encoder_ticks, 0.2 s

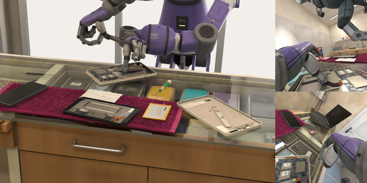R joints 128 34 -99 85 67 -114 126, 577 -255 87, 2 -7 -100, 14 -99 7, 0, tips 18 40 106, 20 51 108, 7 44 67, -10 41 60. L joints 83 -9 -79 75 144 102 -71, 609 -108 45, 82 7 -57, -46 -53 -71, 49, tips 13 -3 119, 15 -89 124, 6 -43 74, -10 -40 66. Torso joints 422. Camera 1964 187 538, -90 -18 -39, -20 98 2
3499,2434,917,3014,2808,756,3478,0,18,40,106,20,51,108,7,44,67,-10,41,60,2987,1942,1144,2900,3684,3203,1241,49,13,-3,119,15,-89,124,6,-43,74,-10,-40,66,422

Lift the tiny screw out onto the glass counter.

3525,2399,882,2951,2868,738,3533,0,18,42,105,20,48,106,7,44,67,-10,41,60,2987,1942,1141,2897,3684,3202,1241,57,9,5,118,15,-89,124,6,-43,74,-10,-40,65,421
